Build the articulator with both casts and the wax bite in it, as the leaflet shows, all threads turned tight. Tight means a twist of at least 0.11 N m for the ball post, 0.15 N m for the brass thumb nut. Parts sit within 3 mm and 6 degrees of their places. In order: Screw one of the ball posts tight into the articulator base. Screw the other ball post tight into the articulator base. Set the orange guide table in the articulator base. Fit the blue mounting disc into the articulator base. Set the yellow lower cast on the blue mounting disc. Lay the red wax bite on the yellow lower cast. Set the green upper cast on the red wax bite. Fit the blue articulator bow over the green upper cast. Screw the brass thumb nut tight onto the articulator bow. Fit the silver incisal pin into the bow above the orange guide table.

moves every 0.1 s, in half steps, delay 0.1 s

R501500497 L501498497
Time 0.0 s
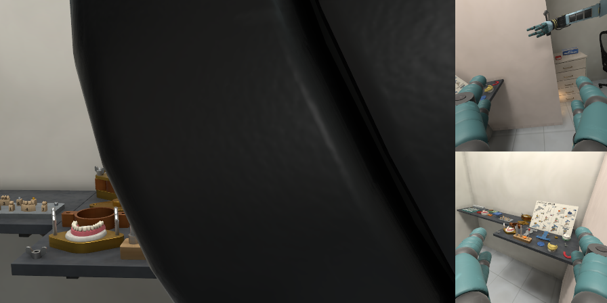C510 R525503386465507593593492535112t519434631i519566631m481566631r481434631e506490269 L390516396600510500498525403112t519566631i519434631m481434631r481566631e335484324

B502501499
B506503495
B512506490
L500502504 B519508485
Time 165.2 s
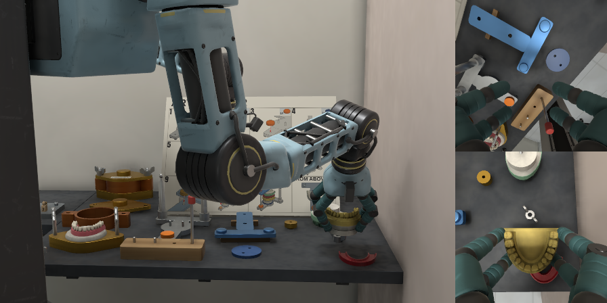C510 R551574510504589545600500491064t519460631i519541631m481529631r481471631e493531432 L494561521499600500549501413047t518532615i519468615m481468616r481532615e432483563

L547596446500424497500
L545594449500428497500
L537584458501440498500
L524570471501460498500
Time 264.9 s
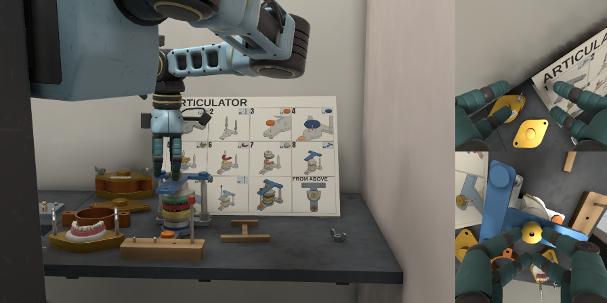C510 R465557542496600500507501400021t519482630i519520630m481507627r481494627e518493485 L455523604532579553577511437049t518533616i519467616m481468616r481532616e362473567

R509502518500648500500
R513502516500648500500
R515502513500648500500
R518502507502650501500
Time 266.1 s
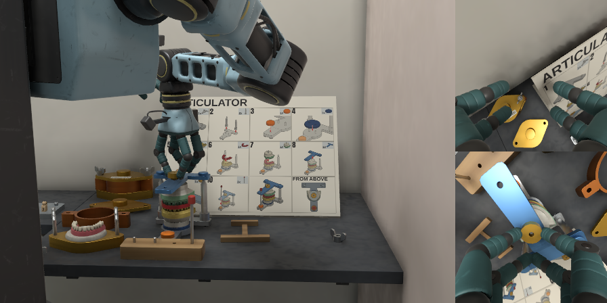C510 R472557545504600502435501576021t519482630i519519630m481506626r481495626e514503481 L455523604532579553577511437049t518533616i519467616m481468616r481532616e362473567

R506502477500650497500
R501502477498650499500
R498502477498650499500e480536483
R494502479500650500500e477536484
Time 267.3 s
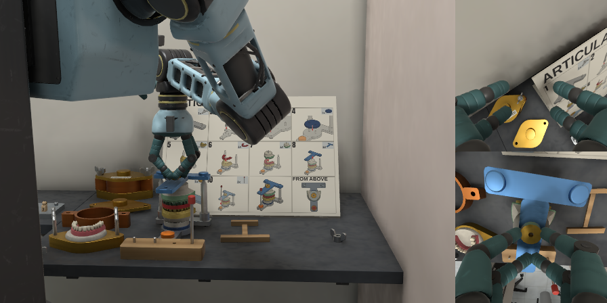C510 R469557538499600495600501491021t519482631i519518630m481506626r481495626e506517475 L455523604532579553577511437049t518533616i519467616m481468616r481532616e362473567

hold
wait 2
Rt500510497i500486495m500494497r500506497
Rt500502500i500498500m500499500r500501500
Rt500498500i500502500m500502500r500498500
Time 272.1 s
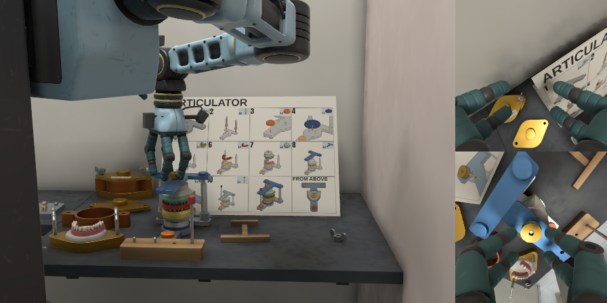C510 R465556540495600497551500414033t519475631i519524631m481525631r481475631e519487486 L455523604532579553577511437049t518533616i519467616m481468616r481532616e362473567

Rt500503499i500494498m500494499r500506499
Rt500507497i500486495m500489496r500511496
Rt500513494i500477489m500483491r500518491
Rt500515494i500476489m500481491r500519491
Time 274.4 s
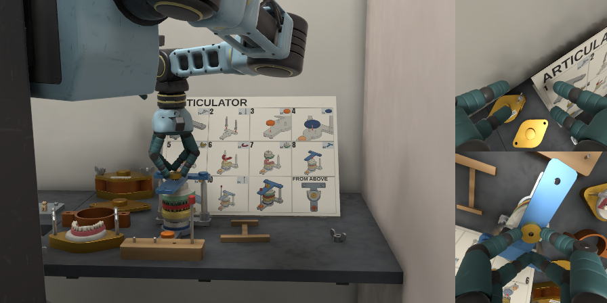C510 R468557547499600505402500482020t519482630i519518631m481506626r481494626e517492485 L455523604532579553577511437049t518533616i519467616m481468616r481532616e362473567

R522504492500650500500
R521504487500650500500e502522488
R518504484500650500500e500520490
R514504480501648498500
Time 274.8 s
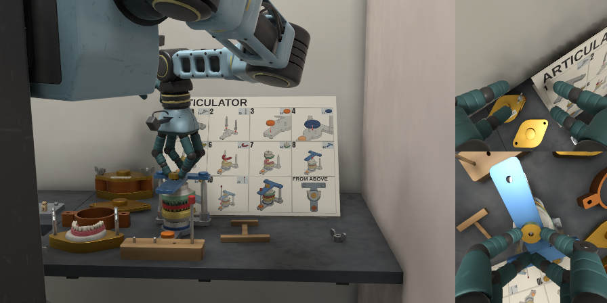C510 R472557546503600504421500561020t519482630i519518631m481506626r481494626e517496484 L455523604532579553577511437049t518533616i519467616m481468616r481532616e362473567

R511504478501648498500
R506504477501648498500
R502504476500650500500
R498504475498650499500e490532487
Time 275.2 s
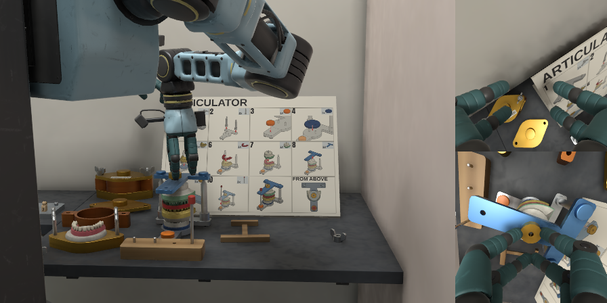C510 R474557543505600501492500600020t519482630i519518631m481506626r481494626e517500481 L455523604532579553577511437049t518533616i519467616m481468616r481532616e362473567

R493504476498650499500
R489504478498648499500
R485504480498648499500
R481504485498648499500
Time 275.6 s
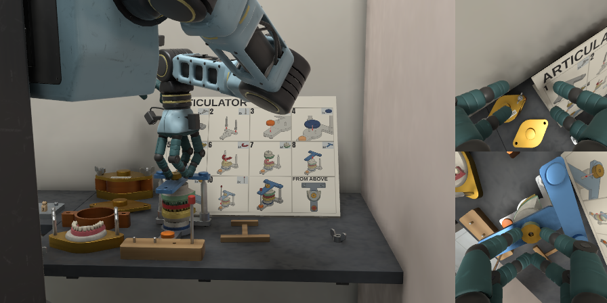C510 R472557539503600496569500572020t519482630i519518631m481506626r481494626e515506479 L455523604532579553577511437049t518533616i519467616m481468616r481532616e362473567

R479504488498650499500e469538487
R478504492500650500500e466536488
R478504498500648500500e463534488
R482504500500630500500e464530491
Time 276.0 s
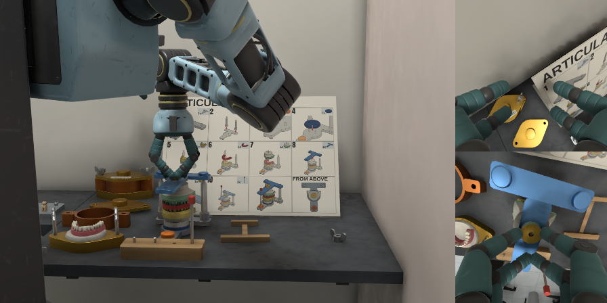C510 R469557538499600495600500497020t519482630i519518631m481506626r481494626e511512477 L455523604532579553577511437049t518533616i519467616m481468616r481532616e362473567

R486504501497604500500e468522495
R492502501497566500500
R496502499500534500500
R498502499500514500500
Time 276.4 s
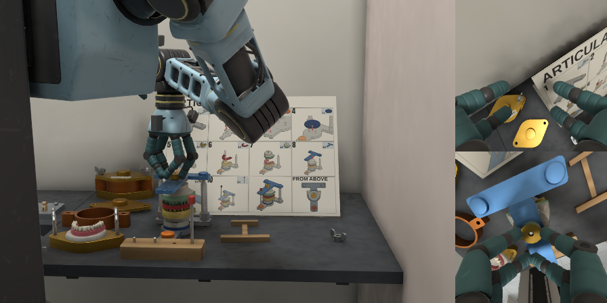C510 R467557538497600496583500445020t519482630i519518631m481506626r481494626e506516475 L455523604532579553577511437049t518533616i519467616m481468616r481532616e362473567

hold
hold
hold
R500500497500500500500
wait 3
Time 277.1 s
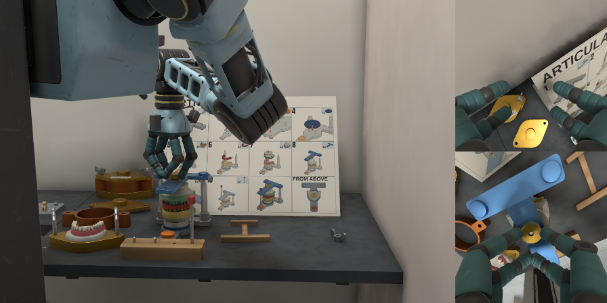C510 R467557539497600496581500442020t519482630i519518631m481506626r481494626e505516475 L455523604532579553577511437049t518533616i519467616m481468616r481532616e362473567

R500498497
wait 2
Rm500491495r500509495
R500500497t500512496i500479491m500493496r500507496
Rt500505499i500492498m500498499r500502499
Rt500499500i500501500m500502500r500497500
Rt500497500i500503500m500505500r500495500
Rt500495500i500505500m500506501r500494501
Rt500492500i500507500m500514503r500486503
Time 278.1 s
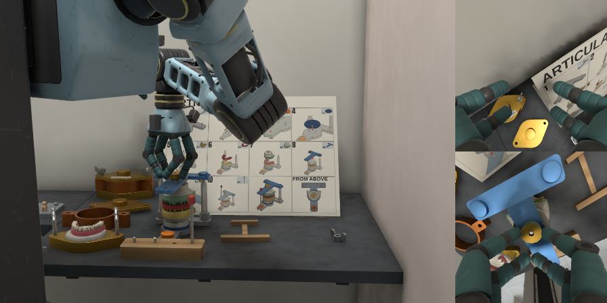C510 R466557539497600496581500442025t519480631i519521631m481509626r481491627e505516475 L455523604532579553577511437049t518533616i519467616m481468616r481532616e362473567

Rt500495501m500514504r500486504
Ri500503500m500513503r500487503
R501498496500498500500m500508502r500492502
R504498495500478500500m500505501r500495501
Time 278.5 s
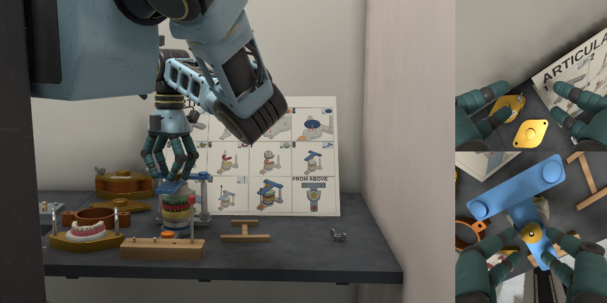C510 R466557539497600496582500442037t519474631i519527631m481523630r481476630e505516475 L455523604532579553577511437049t518533616i519467616m481468616r481532616e362473567

R508498494500452500500r500498501
R512498492500414500500
R518498491500386500500
R521498494500366500500
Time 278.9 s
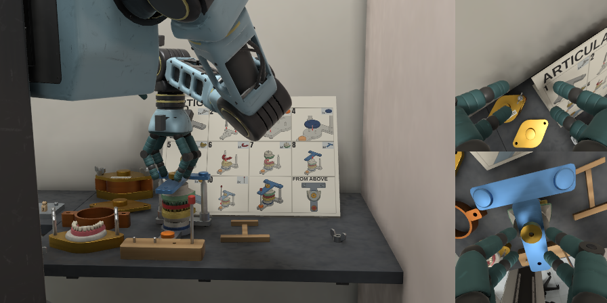C510 R468557538498600495595500469037t519474631i519527631m481526631r481474631e507515476 L455523604532579553577511437049t518533616i519467616m481468616r481532616e362473567

R523498498500358500500e537460515
R520498504502354501500e533458517
R521500507500354500500e530456517
R517498511499354502500
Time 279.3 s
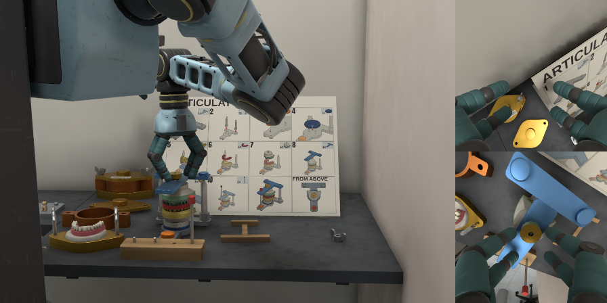C510 R471557538503600496588500547036t519474632i519527631m481526631r481474631e513509478 L455523604532579553577511437049t518533616i519467616m481468616r481532616e362473567

R514498514499354502500
R512498517500354500500
R508500519502354501500
R500500518502356501500
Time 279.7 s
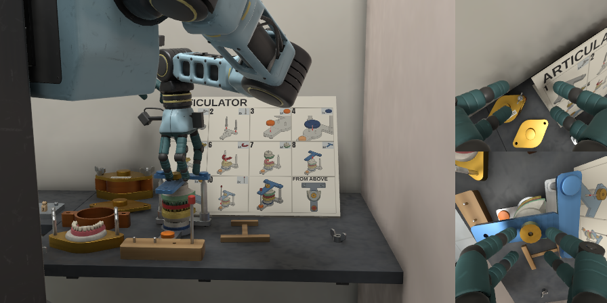C510 R474557541505600498525500597036t519474632i519527631m481526631r481474631e516503480 L455523604532579553577511437049t518533616i519467616m481468616r481532616e362473567

R496498517502356501500
R492498516500354500500e502466517
R487498515500354500500e500468516
R484498513500354500500e499470514
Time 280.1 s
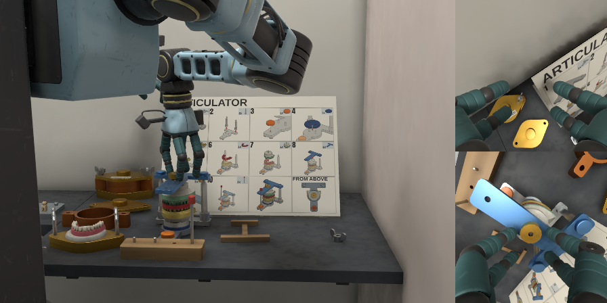C510 R473557545505600503446500584036t519474632i519527631m481526631r481474631e517499482 L455523604532579553577511437049t518533616i519467616m481468616r481532616e362473567

R482498509502354501500e500474513
R481498505502354501500
R479498501502354501500
R480498496500354500500
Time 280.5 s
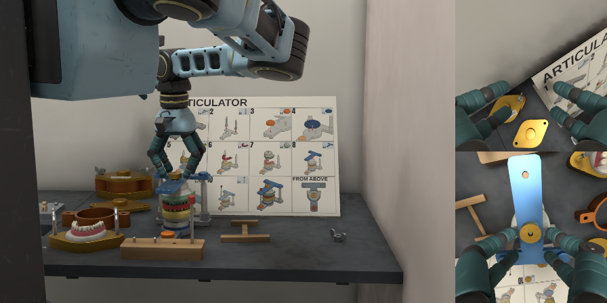C510 R470557547501600505401500516036t519474632i519527631m481526631r481474631e517494484 L455523604532579553577511437049t518533616i519467616m481468616r481532616e362473567

R479500491500354500500
R480500486500354500500
R483498483502358501500
R486498483502376501500
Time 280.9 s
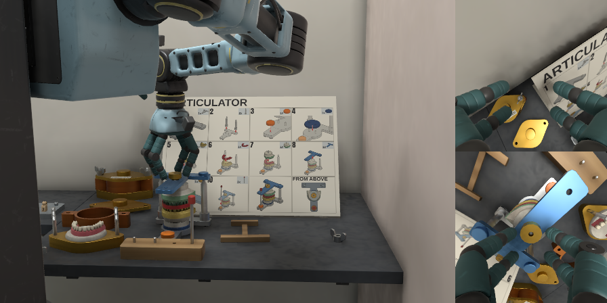C510 R466557546497600504421500438036t519474632i519527631m481526631r481474631e517492485 L455523604532579553577511437049t518533616i519467616m481468616r481532616e362473567

R491498485502402501500e502486504
R496498489500438500500
R498498493
hold
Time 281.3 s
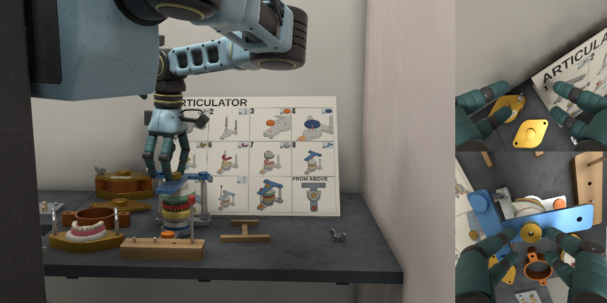C510 R465557544495600502463500407036t519474632i519527631m481526631r481474631e517490486 L455523604532579553577511437049t518533616i519467616m481468616r481532616e362473567

hold
hold
Rt500506500i500495500m500496501r500505500
Rt500512500i500488500m500489501r500512500
Rt500509500i500488500m500488500
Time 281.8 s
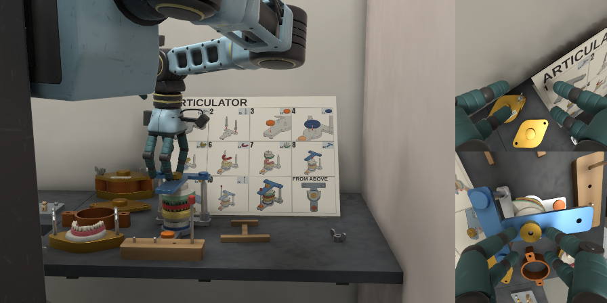C510 R465557544495600501465500406032t519477632i519525631m481525631r481476631e517489486 L455523604532579553577511437049t518533616i519467616m481468616r481532616e362473567

Rt500504498i500494498m500494498r500506498
Rt500508496i500487495m500489495r500511495
Rt500515493i500478490m500483491r500517491
Ri500477490m500483492r500517492
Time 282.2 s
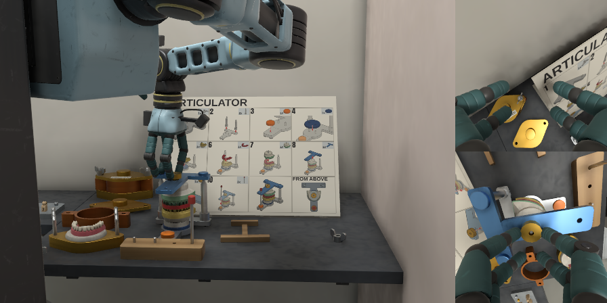C510 R465557544495600501465500406023t519481631i519520631m481513629r481488629e517489486 L455523604532579553577511437049t518533616i519467616m481468616r481532616e362473567

Rt500517493i500475489m500486493r500514493
Rt500515495i500478491m500493497r500507497
R501500496t500510497i500485495m500500501r500501500
R501502496t500508498i500488496m500503502r500497502
R501504496
R500504497500502500500r500499501
R502504501500522500500t500510497i500486495m500498499r500502499
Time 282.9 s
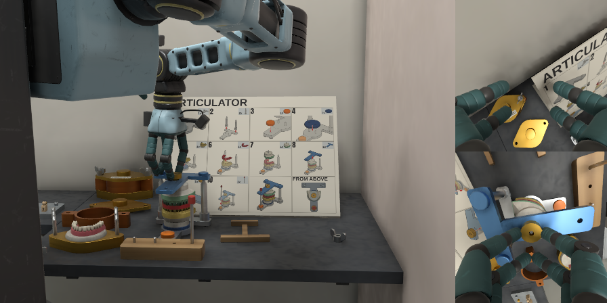C510 R465557544495600502465500406022t519481631i519520631m481509628r481492628e517490486 L455523604532579553577511437049t518533616i519467616m481468616r481532616e362473567

R505504504500548500500t500512496i500483494m500495498r500505498
R509504508500584500500t500513496i500481493m500493497r500507497
R512504510500614500500t500515495i500479491m500492496r500508496
R517502511500636500500t500516494i500476490m500491495r500510495
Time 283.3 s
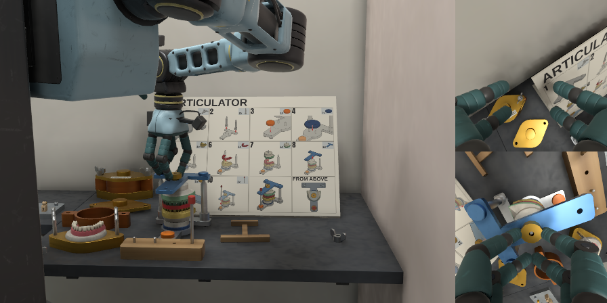C510 R466557545496600503440500420021t518482631i519519631m481507627r481494627e517490486 L455523604532579553577511437049t518533616i519467616m481468616r481532616e362473567

R519502508500646500500t500516494m500490495
R522502505500648500500m500490495r500510495e499514494
R523502501501648498500i500476489e501512493
R522502495501648498500e501514493
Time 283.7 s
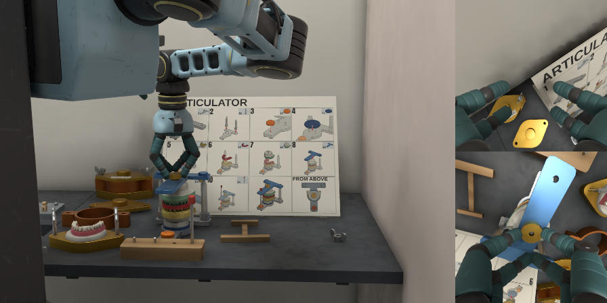C510 R469557547499600505401500488021t518482630i519519631m481506627r481495627e517493485 L455523604532579553577511437049t518533616i519467616m481468616r481532616e362473567

R520502491501648498500e500522490
R521502487500648500500e502524488
R518504484500648500500e502524488
R515502479500648500500
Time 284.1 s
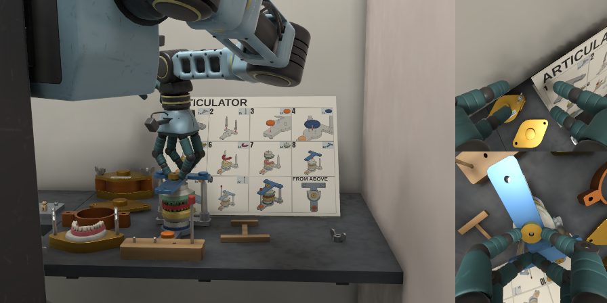C510 R472557546503600504424500565021t518482630i519519630m481506627r481495627e517496484 L455523604532579553577511437049t518533616i519467616m481468616r481532616e362473567

R512502476500648500500
R506502477500648500500
R502502476500648500500
R496502476498648499500
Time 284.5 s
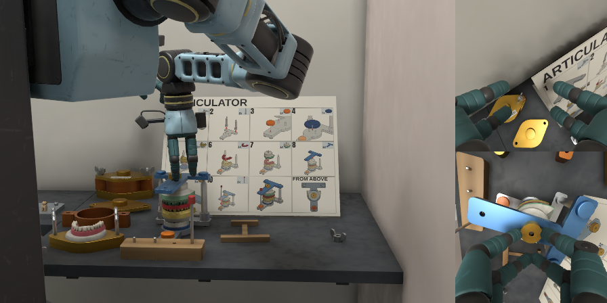C510 R474558542505600500497500600021t518482631i519519630m481506627r481495627e517500481 L455523604532579553577511437049t518533616i519467616m481468616r481532616e362473567

R493502476498648499500e486532486
R488502480498648499500e482532488
R485502480500648497500e480534486
R481502485500648497500e475536487
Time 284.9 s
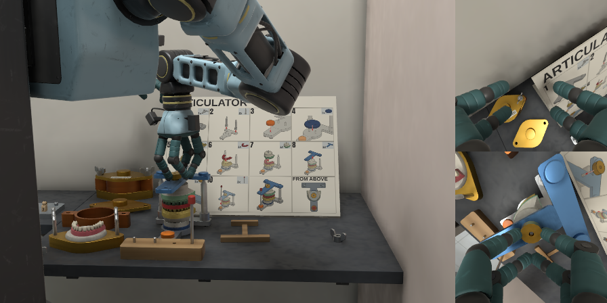C510 R472558539503600496571501570021t518482631i519519630m481506627r481495627e515506479 L455523604532579553577511437049t518533616i519467616m481468616r481532616e362473567

R480502489498648499500
R478502495500648500500
R478502498500646500500
R482502500500626500500
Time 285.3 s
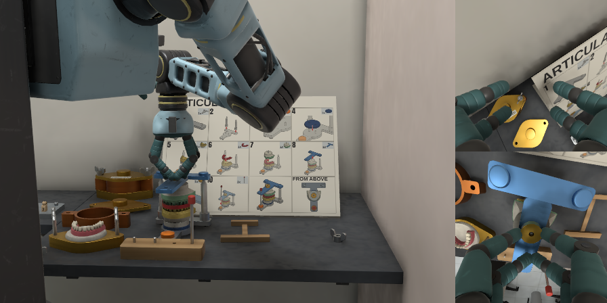C510 R469558538499600495600500494020t518482631i519519630m481506627r481495627e511512477 L455523604532579553577511437049t518533616i519467616m481468616r481532616e362473567

R487502503498600499500
R493502502498562499500e483510499
R498500499500532500500
R500500497500512500500
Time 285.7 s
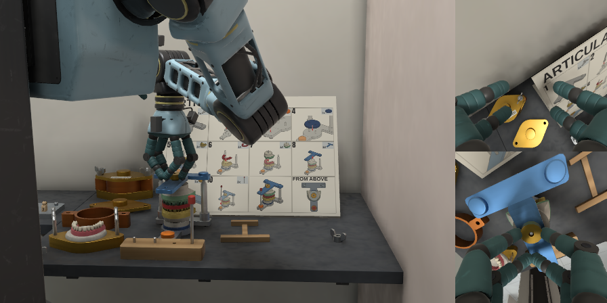C510 R466558538497600496583500445020t518482630i519519630m481506627r481495627e506517475 L455523604532579553577511437049t518533616i519467616m481468616r481532616e362473567

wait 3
Rt500509497i499486495m500495497r500505497
Rt500501500i500499500m500499500r500501500
Rt500498500i500502500m500502500r500498500
Rt500496500i500504500m500504500r500496500
Rt500493500i500507500m500511502r500488502
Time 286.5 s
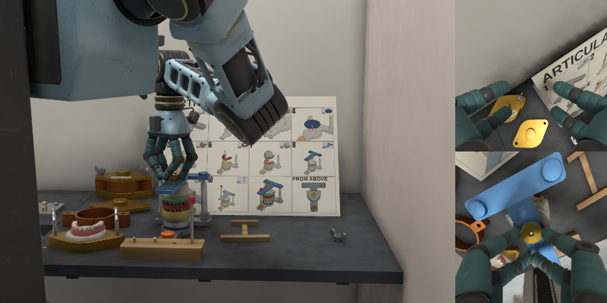C510 R466558538497600496582500442024t518481631i519520631m481508627r481494627e506517475 L455523604532579553577511437049t518533616i519467616m481468616r481532616e362473567

Rt500492500i500508500m500514503r500485503
Rt501496500i500503500m500513503r500486503
Rm500510502r500490502
R501496496500492500500r500493501
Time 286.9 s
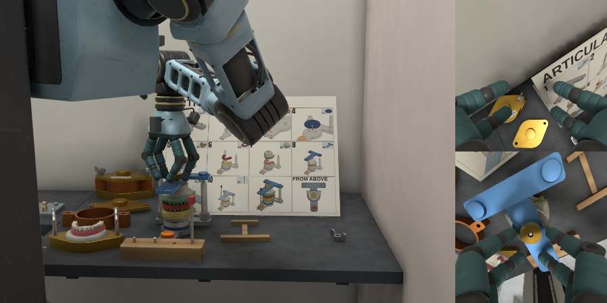C510 R467558538497600496582500442038t518473631i519527631m481519629r481481629e506517475 L455523604532579553577511437049t518533616i519467616m481468616r481532616e362473567

R505494494500470500500t500501500m500504501r500496501
R511494493500442500500
R514496493500410500500
R518498494502388501500
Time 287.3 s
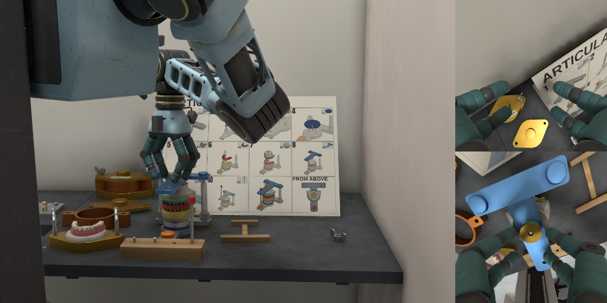C510 R467557538498600495589500454036t519474631i519526631m481525631r481475631e507516475 L455523604532579553577511437049t518533616i519467616m481468616r481532616e362473567

R519498495502376501500r500499500e534464512
R520498498502372501500
R519498502500372500500
R518500507500372500500
